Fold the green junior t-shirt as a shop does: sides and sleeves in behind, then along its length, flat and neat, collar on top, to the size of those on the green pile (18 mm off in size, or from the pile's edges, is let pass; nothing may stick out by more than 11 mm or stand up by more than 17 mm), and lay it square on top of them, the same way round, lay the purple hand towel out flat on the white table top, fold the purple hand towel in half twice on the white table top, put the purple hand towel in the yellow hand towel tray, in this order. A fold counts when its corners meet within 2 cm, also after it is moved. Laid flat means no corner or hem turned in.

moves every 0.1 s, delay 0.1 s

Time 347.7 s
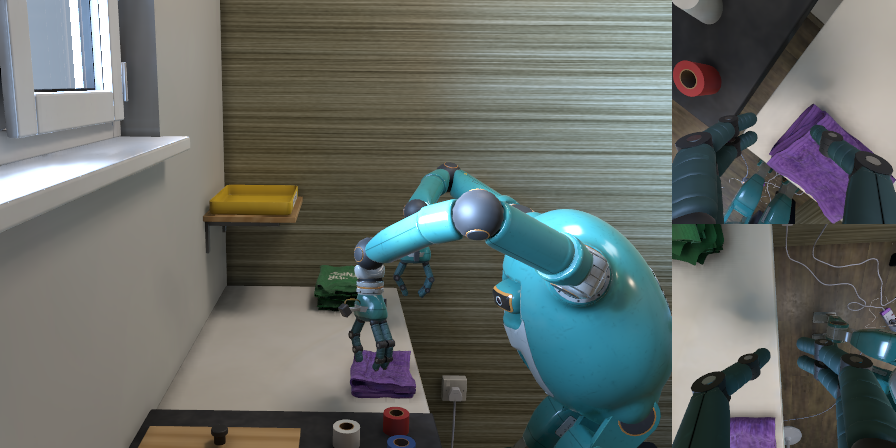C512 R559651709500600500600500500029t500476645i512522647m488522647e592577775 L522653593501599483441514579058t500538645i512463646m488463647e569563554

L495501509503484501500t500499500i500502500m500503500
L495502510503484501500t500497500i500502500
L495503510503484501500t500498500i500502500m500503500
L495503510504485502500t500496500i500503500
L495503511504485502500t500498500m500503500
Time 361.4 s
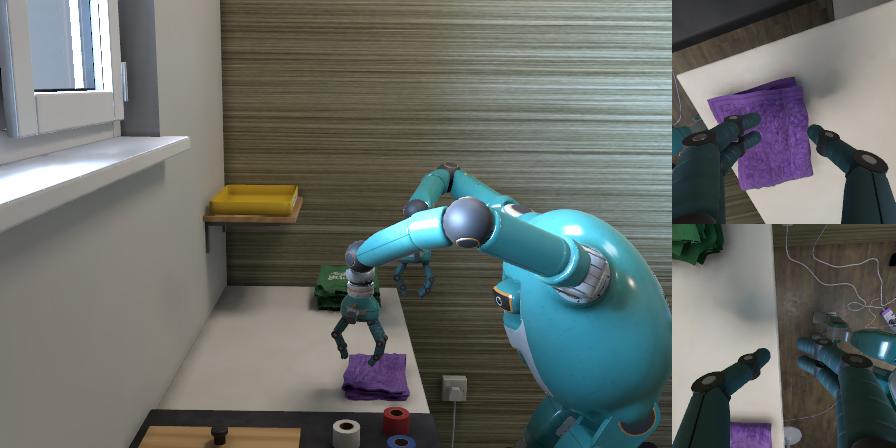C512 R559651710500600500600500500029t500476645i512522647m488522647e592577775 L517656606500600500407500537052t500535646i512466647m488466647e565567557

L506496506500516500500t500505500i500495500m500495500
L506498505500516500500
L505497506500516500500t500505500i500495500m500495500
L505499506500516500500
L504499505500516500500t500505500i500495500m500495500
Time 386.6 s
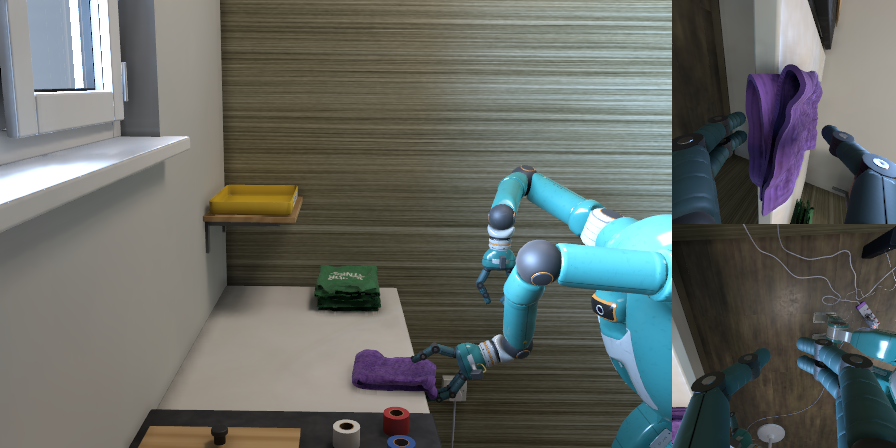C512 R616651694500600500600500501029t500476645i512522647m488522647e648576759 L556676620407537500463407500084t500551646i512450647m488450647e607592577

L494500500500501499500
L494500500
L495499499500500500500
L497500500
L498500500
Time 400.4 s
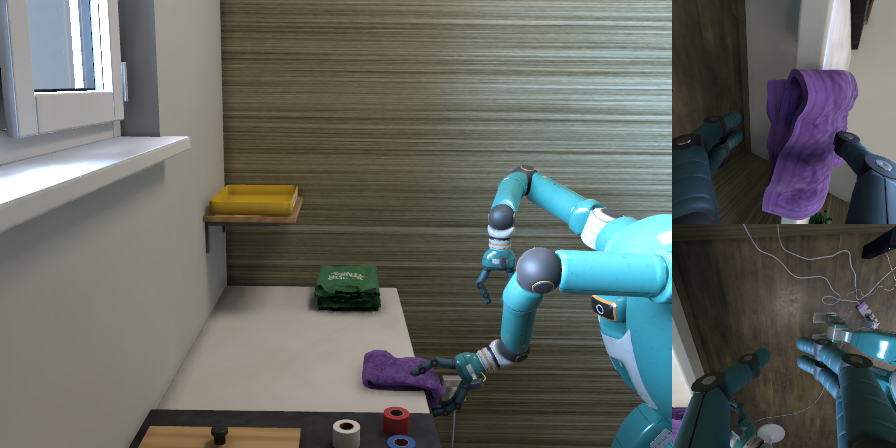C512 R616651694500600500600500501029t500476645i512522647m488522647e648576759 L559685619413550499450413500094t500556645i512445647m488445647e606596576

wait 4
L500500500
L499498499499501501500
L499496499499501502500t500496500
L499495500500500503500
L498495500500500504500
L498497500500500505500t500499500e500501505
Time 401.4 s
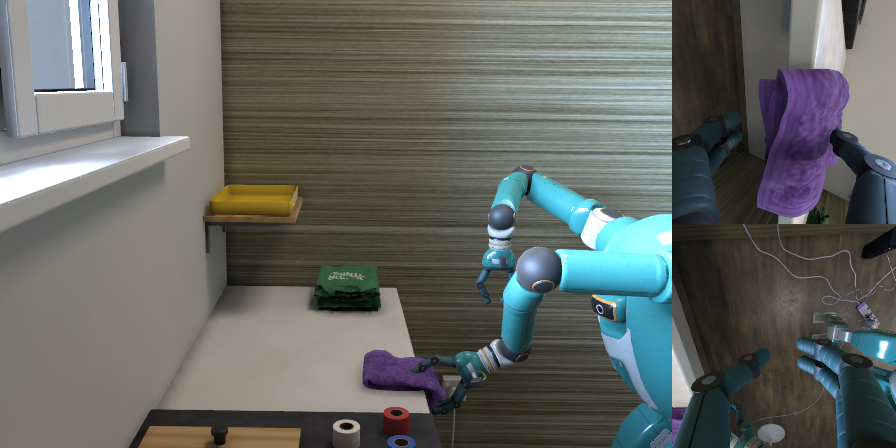C512 R616651694500600500600500501029t500476645i512522647m488522647e648576759 L558683619412547500453412500091t500554645i512445647m488445647e606595575

L498498500500500505500t500502500e500502506
L497499500500500505500t500503500e500502508
L497500500500500505500t500503500e501500513
L497499501500500505500e501499515
L497499500500500505500e501499515
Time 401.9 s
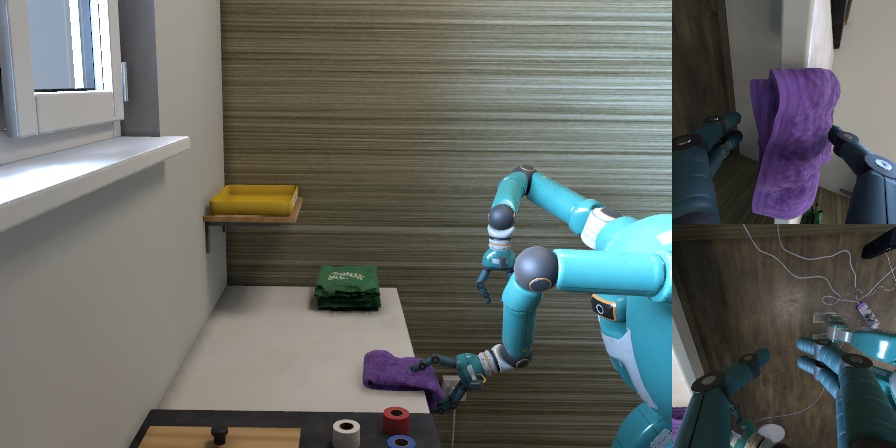C512 R616651694500600500600500501029t500476645i512522647m488522647e648576759 L557682619408538500462408501093t500556645i512445647m488445647e606596580

L498501499500500504500e501501514
L497499500500500505500e502500514
L496499500500500505500e502502513
L496500500500500505500e502503512
L495500500500500504500e502503511
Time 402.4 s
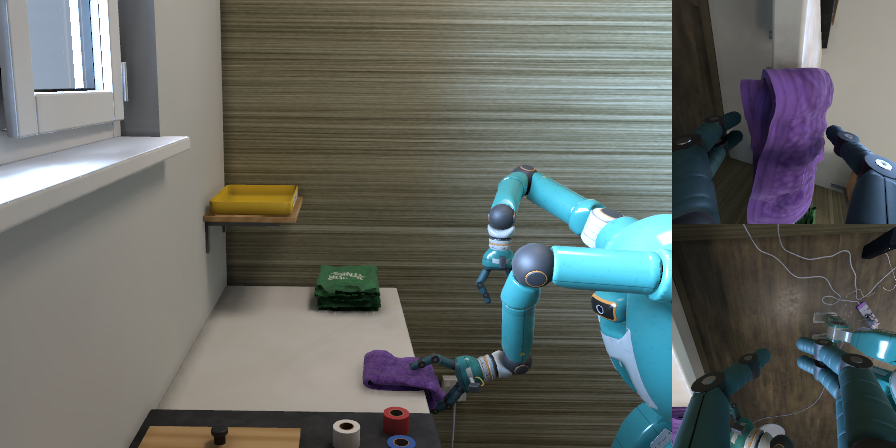C512 R616651694500600500600500501029t500476645i512522647m488522647e648576759 L555682619404529500471404501094t500556645i512445647m488445647e607597588

L494499500500500504500e501503507
L493499500500500503500e501503507
L492500500500499503500e501503506
L492498500500499503500e501502505
L495501500500500502500e501503504
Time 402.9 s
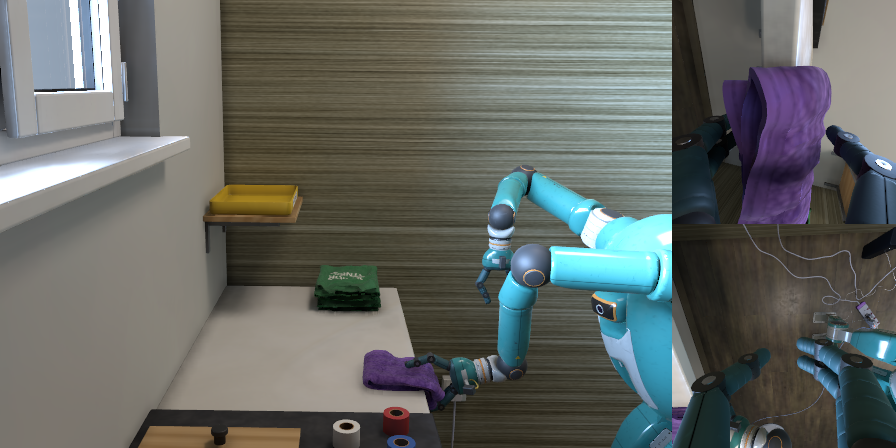C512 R616651694500600500600500501029t500476645i512522647m488522647e648576759 L551681619403523500477403501094t500556645i512445647m488445647e608598592

L496500500
L498500500
hold
L499500500
hold
hold
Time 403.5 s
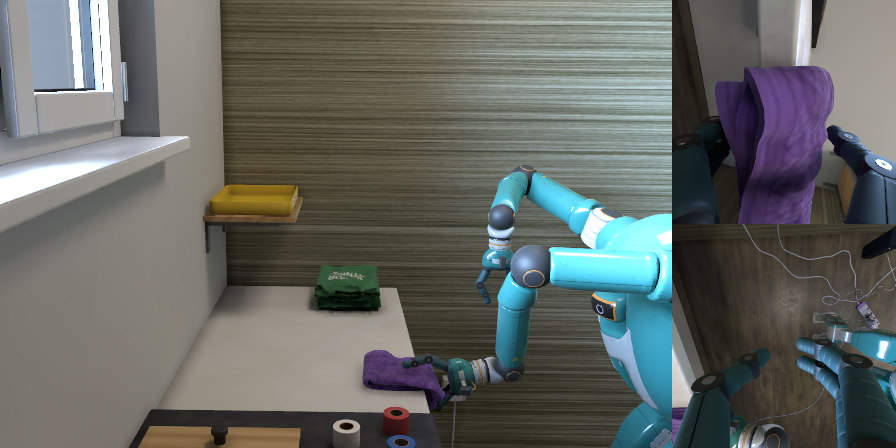C512 R616651694500600500600500501029t500476645i512522647m488522647e648576759 L550681619402522500478402501094t500556645i512445647m488445647e608599593

L500499500
hold
L500497500
L500496500t500499500
L500495500i500501500m500501500
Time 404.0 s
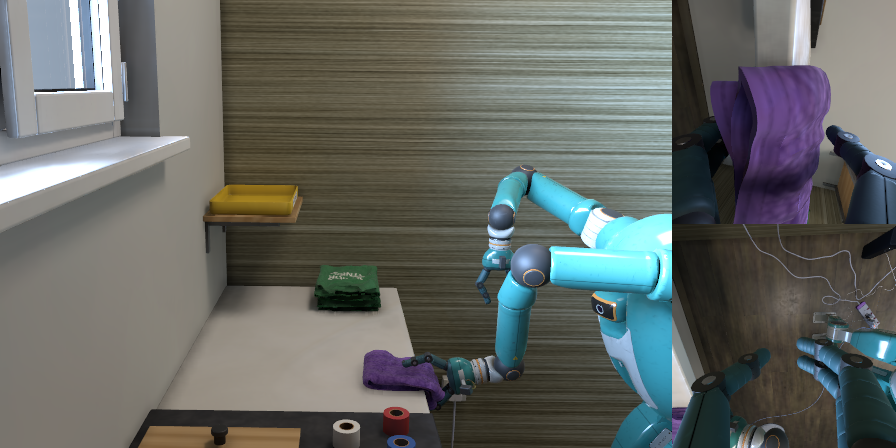C512 R616651694500600500600500501029t500476645i512522647m488522647e648576759 L550680619402522500478402501094t500556645i512445647m488445647e608598592

L501495500i500499500m500499500
L502496500t500496500i500502500m500502500
L504498500t500498500i500503500
L506498500t500497500i500502500
L507498500t500499500i500502500m500503500
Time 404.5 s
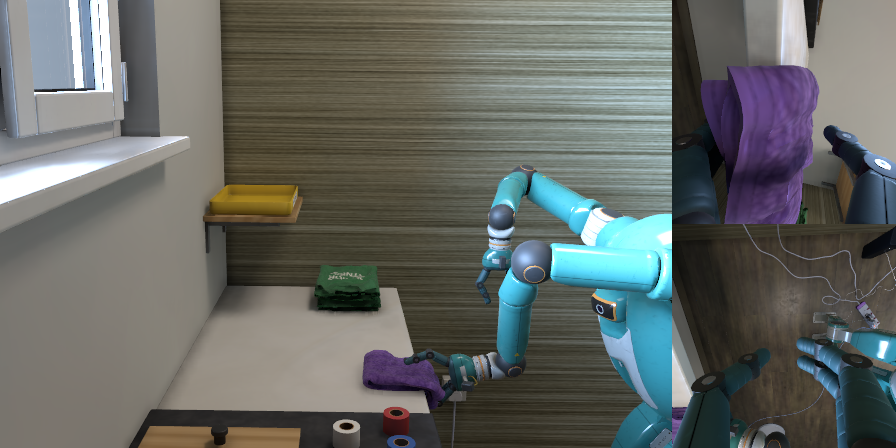C512 R616651694500600500600500501029t500476645i512522647m488522647e648576759 L551678619402522500478402501089t500553645i512447647m488447647e608596592

L508499500m500502500
L508499500t500495500i500505500m500505500
L508498500501500499500t500501500i500501500m500501500e499498495
L507497500501500498500t500497500i500503500m500503500e498497491
L506496500500500497500t500499500i500502500m500502500e498496489
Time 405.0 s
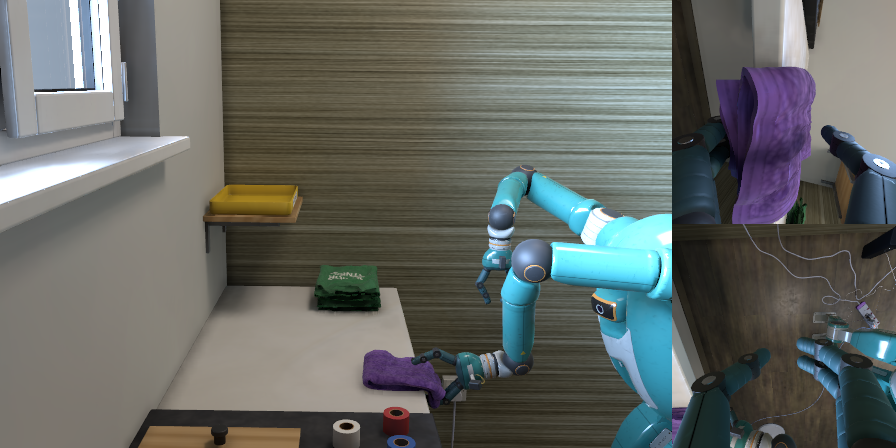C512 R616651694500600500600500501029t500476645i512522647m488522647e648576759 L555677619403523500477403500084t500551645i512450647m488450647e608595591

L505495500499500497500e499495490
L504495500500500497500t500495500i500505500m500505500e499495490
L504496500500500497500t500496500e499496490
L504496500500500496500e499495490
L503495500500500497500e499494489
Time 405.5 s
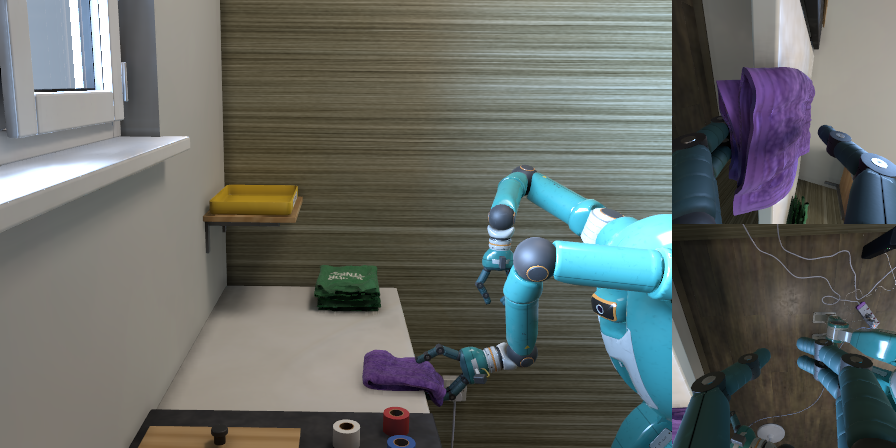C512 R616651694500600500600500501029t500476645i512522647m488522647e648576759 L558675619404528500472404500075t500546645i512455647m488455647e607593585

L503496500500500497500t500495500i500504500m500504500e499497489
L502496500500500496500t500498500m500503500e500495490
L501496500500500496500t500498500e500494491
L501496500500500497500t500498500m500502500e501493496
L501497500500500497500t500494500i500504500m500505500e501492497
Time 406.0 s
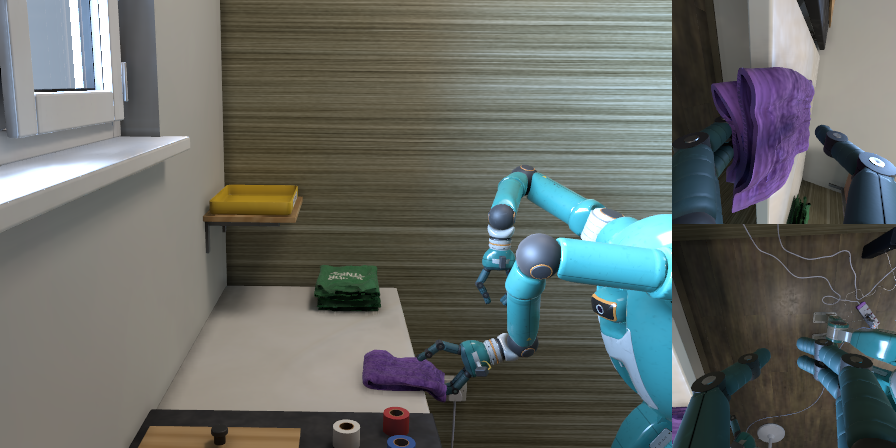C512 R616651694500600500600500501029t500476645i512522647m488522647e648576759 L559673619406535500465406500068t500543645i512458647m488458647e607590580

L500496500500500497500t500498500i500502500m500501500
L500498500500500496500t500495500i500505500m500504500
L499496501500500496500t500499500i500501500m500501500
L500497500500500496500t500499500
L500497500500500497500t500499500i500501500e500497490
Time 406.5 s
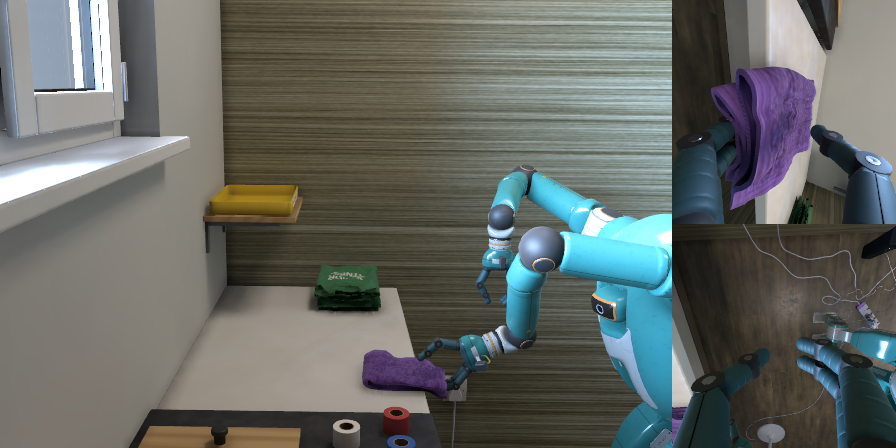C512 R616651694500600500600500501029t500476645i512522647m488522647e648576759 L559671619409541500459409500060t500538645i512462647m488461647e608585578

L500497500500500497500t500501500m500501500
L500498500500500496500t500499500i500501500
L500497500500500496500t500496500i500503500m500503500
L500498500500500497500t500498500
L499498500500500498500t500497500i500503500m500503500
